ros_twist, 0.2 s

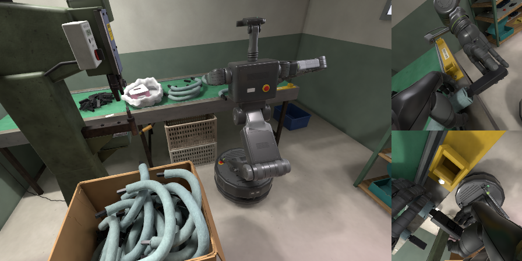R 320 -204 783, -5 100 -6, -5 -7 -100, 44, tips 15 17 124, 21 77 126, 4 76 125, -12 77 122, -28 79 109. L 425 -194 771, -12 0 -99, -1 100 0, 59, tips 15 -10 124, 20 -84 126, 4 -84 125, -12 -84 122, -27 -86 109. Base. Camera -1124 541 1494, 82 -10 -57, -17 -98 -7

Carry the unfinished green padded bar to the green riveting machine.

right_twist: {linear: {x: 0.007, y: -0.079, z: 0.008}, angular: {x: 0.00, y: 0.00, z: 0.00}}
right_gripper: {position: 0.045}
right_thumb: {thumb_x: 0.002, thumb_y: -0.005, thumb_z: 0.000}
right_index: {index_x: 0.000, index_y: 0.005, index_z: 0.000}
right_middle: {middle_x: 0.000, middle_y: 0.000, middle_z: 0.000}
right_ring: {ring_x: 0.000, ring_y: 0.005, ring_z: 0.000}
right_little: {little_x: 0.000, little_y: 0.007, little_z: 0.000}
left_twist: {linear: {x: 0.003, y: -0.001, z: 0.121}, angular: {x: 0.01, y: -0.03, z: 0.02}}
left_gripper: {position: 0.058}
left_thumb: {thumb_x: 0.000, thumb_y: -0.007, thumb_z: 0.000}
left_index: {index_x: 0.000, index_y: 0.000, index_z: 0.000}
left_middle: {middle_x: 0.000, middle_y: 0.007, middle_z: 0.000}
left_ring: {ring_x: 0.000, ring_y: 0.008, ring_z: 0.000}
left_little: {little_x: 0.000, little_y: 0.000, little_z: 0.000}
cmd_vel: {linear: {x: 0.000, y: 0.000}, angular: {z: 0.00}}
